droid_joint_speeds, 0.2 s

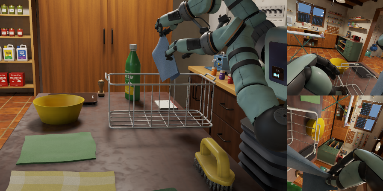R joints 152 55 -120 124 118 -116 97, 448 -215 316, 8 -83 -56, 100 9 1, 0, tips 12 31 105, 18 42 105, 3 39 106. L joints 61 35 -32 133 64 -91 133, 435 -38 259, 7 -85 -52, -100 -3 -8, 28, tips 13 -19 105, 18 -59 105, 3 -60 105. Torso joints 242. Camera 690 910 370, -16 -96 -24, -99 15 2

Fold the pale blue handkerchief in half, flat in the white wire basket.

[-0.02, 0.03, -0.01, 0.30, -0.02, 0.10, 0.11, 1.00, 0.000, 0.000, 0.000, 0.000, 0.000, 0.000, 0.000, 0.000, 0.000, -0.23, 0.35, 0.28, 0.14, 0.22, 0.23, -0.25, 0.65, 0.000, 0.000, 0.000, 0.000, 0.000, 0.000, 0.000, 0.000, 0.000, 0.000]
